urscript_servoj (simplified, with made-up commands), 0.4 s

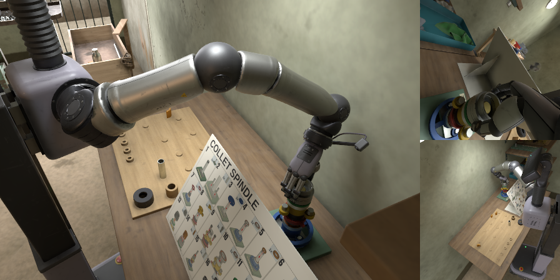R joints 127 35 -7 63 145 92 -28, 412 -465 188, -1 1 -100, -99 -14 1, 51, tips 13 7 104, 18 72 105, 2 69 105, -10 64 102. Torso joints 846. Base. Camera -54 -717 730, 48 62 -62, 79 -62 -1
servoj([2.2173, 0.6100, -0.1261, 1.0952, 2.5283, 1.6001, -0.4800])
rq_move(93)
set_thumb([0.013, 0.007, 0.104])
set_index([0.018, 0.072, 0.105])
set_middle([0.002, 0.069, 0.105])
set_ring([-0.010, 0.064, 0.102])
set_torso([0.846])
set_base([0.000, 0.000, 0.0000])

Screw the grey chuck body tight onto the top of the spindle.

servoj([2.4357, 0.5754, -0.1729, 1.4858, 2.1549, 1.2739, -0.7682])
rq_move(46)
set_thumb([0.013, -0.001, 0.104])
set_index([0.018, 0.079, 0.105])
set_middle([0.003, 0.078, 0.105])
set_ring([-0.010, 0.077, 0.102])
set_base([0.000, 0.000, -0.0004])
